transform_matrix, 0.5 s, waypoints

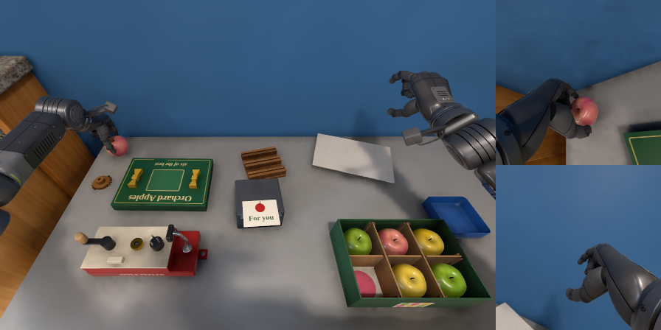R 601 -361 261, 78 8 -62, 61 6 79, 39, tips 15 10 125, 15 84 125, 6 44 74, -10 40 66, -21 39 59. L 661 443 53, 1 -8 -100, -97 -26 1, 44, tips 15 -6 124, 15 -86 125, 6 -43 74, -10 -40 66, -21 -39 60. Base. Head 0 46. Camera 96 0 573, 66 0 -75, 0 -100 0
right matrix: -0.104 0.613 0.783 0.601 0.995 0.063 0.082 -0.361 0.001 0.788 -0.616 0.261; gripper: 0.039; thumb: 0.015 0.010 0.125; index: 0.015 0.084 0.125; middle: 0.006 0.044 0.074; ring: -0.010 0.040 0.066; little: -0.021 0.039 0.059
left matrix: 0.259 -0.966 0.013 0.661 -0.963 -0.259 -0.077 0.443 0.077 0.008 -0.997 0.053; gripper: 0.044; thumb: 0.015 -0.006 0.124; index: 0.015 -0.086 0.125; middle: 0.006 -0.043 0.074; ring: -0.010 -0.040 0.066; little: -0.021 -0.039 0.060
base: 0.000 0.000 0.000
head: -0.001 0.798

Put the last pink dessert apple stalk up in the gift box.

right matrix: -0.110 0.618 0.778 0.601 0.994 0.070 0.085 -0.360 -0.001 0.783 -0.622 0.261; thumb: 0.015 0.009 0.125
left matrix: 0.254 -0.967 0.021 0.661 -0.963 -0.255 -0.084 0.443 0.087 0.001 -0.996 0.052; gripper: 0.025; thumb: 0.016 -0.022 0.123; index: 0.016 -0.069 0.124; middle: 0.006 -0.043 0.071; ring: -0.010 -0.040 0.063; little: -0.020 -0.039 0.057
base: -0.001 0.000 0.000
head: -0.017 0.801
